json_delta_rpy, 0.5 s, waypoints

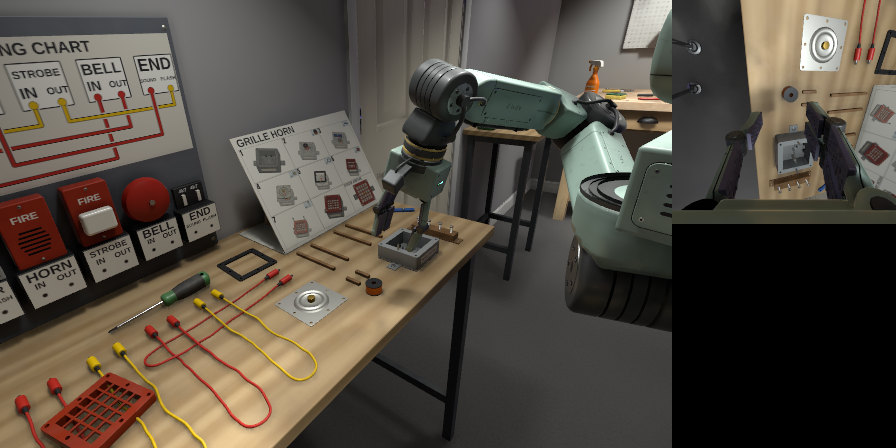R 535 65 148, 27 7 -96, 94 21 27, 53. Base. Camera 130 483 449, 73 -52 -44, -60 -80 -6

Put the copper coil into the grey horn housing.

{"arm": {"position": {"x": 50.8, "y": 11.8, "z": -90.6}, "rotation": {"roll": -3.9, "pitch": 15.5, "yaw": 10.3}}}
